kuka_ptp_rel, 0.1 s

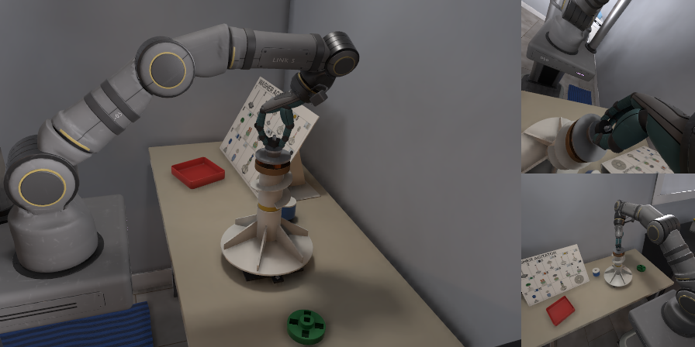R joints -6 44 -8 50 30 115 -137, 484 72 310, -1 -1 -100, -78 62 0, 21, tips 13 22 104, 18 54 105, 4 56 105. Torso joints 499. Base. Camera 193 -678 657, 30 83 -47, 95 -31 5

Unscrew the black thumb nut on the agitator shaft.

PTP_REL {A1 3.01, A2 0.84, A3 7.28, A4 -0.89, A5 -4.70, A6 0.15, A7 1.49}
GRIP(19.5)
SET_thumb({thumb_x 1.8, thumb_y -4.3, thumb_z 1.0})
SET_index({index_x 0.2, index_y 2.8, index_z 0.9})
SET_middle({middle_x -0.1, middle_y 1.9, middle_z 0.9})
